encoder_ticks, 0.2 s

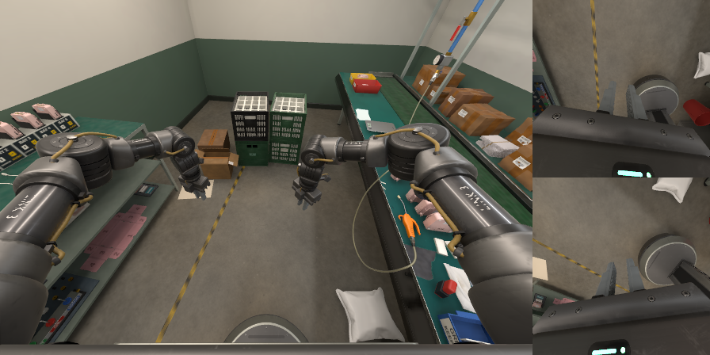R joints 87 15 -114 77 -65 3 28, 572 -152 127, 0 0 -100, -81 -58 0, 20. L joints 86 26 -108 67 -69 4 110, 612 287 134, 1 0 -100, -38 -93 0, 20. Torso joints 800. Base. Head 0 46. Camera 130 3 747, 70 0 -72, 0 -100 0
3043,2214,754,2926,1304,2081,2369,20,3022,2345,815,2809,1258,2094,3300,20,800,0,0,2048,2048,2569

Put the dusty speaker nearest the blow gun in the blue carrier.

3044,2217,755,2931,1305,2080,2370,20,3023,2345,815,2813,1257,2091,3303,20,800,57,-3,1966,2047,2569
